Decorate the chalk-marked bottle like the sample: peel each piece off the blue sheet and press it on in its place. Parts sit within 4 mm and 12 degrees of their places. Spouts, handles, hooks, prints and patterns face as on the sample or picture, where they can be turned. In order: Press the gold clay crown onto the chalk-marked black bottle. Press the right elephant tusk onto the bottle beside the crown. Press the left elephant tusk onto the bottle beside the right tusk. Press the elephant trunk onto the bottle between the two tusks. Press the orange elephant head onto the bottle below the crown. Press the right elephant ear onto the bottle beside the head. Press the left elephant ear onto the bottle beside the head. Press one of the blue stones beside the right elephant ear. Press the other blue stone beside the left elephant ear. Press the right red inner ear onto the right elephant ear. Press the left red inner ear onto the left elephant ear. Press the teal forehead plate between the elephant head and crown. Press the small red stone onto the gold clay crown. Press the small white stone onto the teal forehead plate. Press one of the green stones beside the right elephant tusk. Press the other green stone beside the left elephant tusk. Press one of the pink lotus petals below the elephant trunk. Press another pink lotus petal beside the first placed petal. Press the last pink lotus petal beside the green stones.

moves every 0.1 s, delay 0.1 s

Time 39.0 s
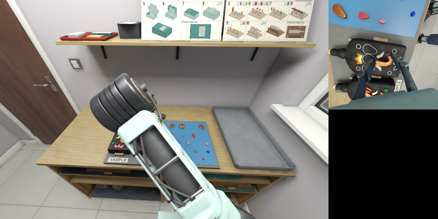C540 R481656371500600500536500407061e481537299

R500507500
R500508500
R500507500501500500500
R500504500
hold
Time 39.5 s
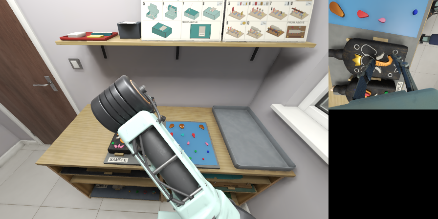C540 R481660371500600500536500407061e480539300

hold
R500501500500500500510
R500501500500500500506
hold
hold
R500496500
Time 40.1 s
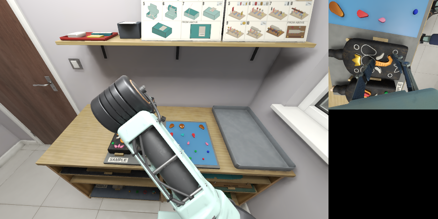C540 R481660371500600500536500407068e480539300

R500491500
R500490500500500500471
hold
R500499500
hold
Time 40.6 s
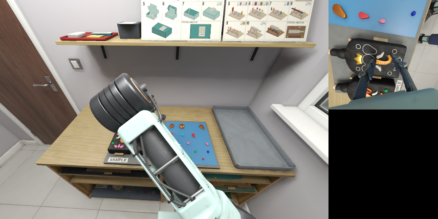C540 R481657371500600501536500407050e481537298

hold
hold
R500502500
R500506500
R500507500
hold
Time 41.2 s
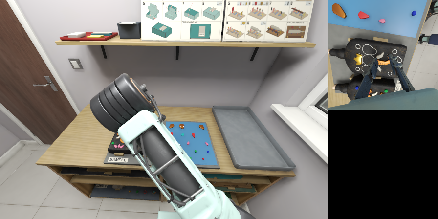C540 R481658371500600501536500407039e481538299

hold
R500492500e499498495
R502481502500499500500e502493493
R514482511500495500500
R528493521500489500517
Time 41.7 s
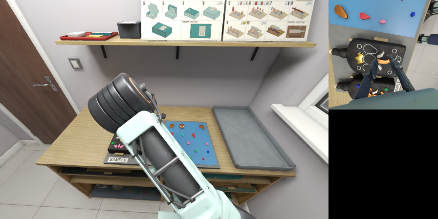C540 R481654371500600500537500407039e481536297

R537504528499482500500
R540508531500477501500
R541509531500474501500
R542510531501472500500
R541511531501472500500
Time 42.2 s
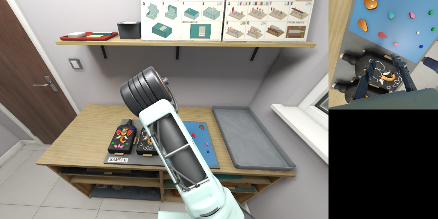C540 R500655385500600500567500425056e493539312

R541511531501472500500
R541512531501472501500
R540513531501472501500e529521527
R539514529501472500500
R535514527501473500500
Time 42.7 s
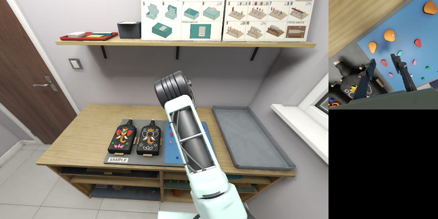C540 R523661402500600500595500470056e509548328

R528513522501477500500
R520511515501482500500
R511508509501488500500
R505505504501494500500
hold
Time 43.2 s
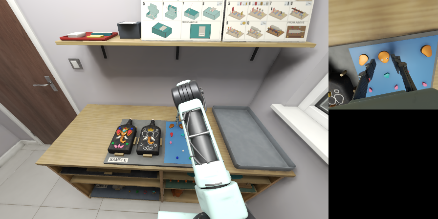C540 R536668412500600500600500509056e521558336

hold
R499500500500500500500
hold
R500500500
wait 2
R500504500500496500500
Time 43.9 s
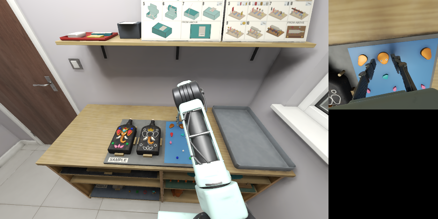C540 R537668413500600500599500511056e521559336

R501508501500492500500
R501511501
R501510500
R500507500
R500505500
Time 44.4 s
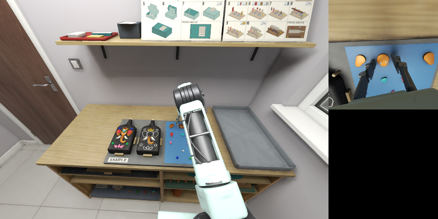C540 R537672413500600500598500518056e522561337

hold
hold
R500500500500500500497
R500499500
R500498500500500500494
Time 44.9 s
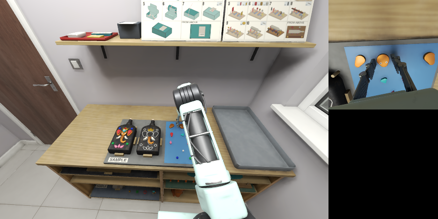C540 R537673413500600500598500518053e522561337

hold
hold
R500500500500500500488
hold
hold
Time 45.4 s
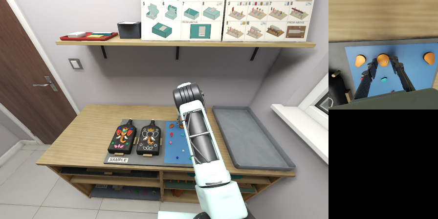C540 R537672413500600500598500518042e522561337

hold
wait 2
R500496500
R499491499500501500500
R494484497500503500500
R486478493500504500500
